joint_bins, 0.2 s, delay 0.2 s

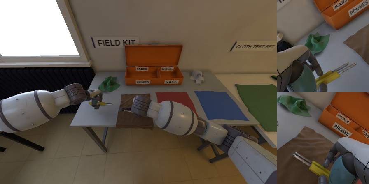R joints 65 31 -66 122 16 -96 71, 596 5 853, 1 0 -100, 100 -2 1, 11, tips 25 35 133, 26 78 136, 9 56 79. L joints 71 66 -66 121 37 -64 60, 647 283 872, 0 0 -100, -100 1 0, 11, tips 24 -35 133, 26 -78 136, 9 -56 79. Torso joints 481. Base. Head 0 45. Camera 196 0 1447, 71 0 -71, 0 -100 0

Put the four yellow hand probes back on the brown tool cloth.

126 127 126 127 125 129 129 0 128 128 128 128 128 128 128 128 128 128 128 128 129 128 128 128 0 128 128 128 128 128 128 128 128 128 128 128 128 128 128 128
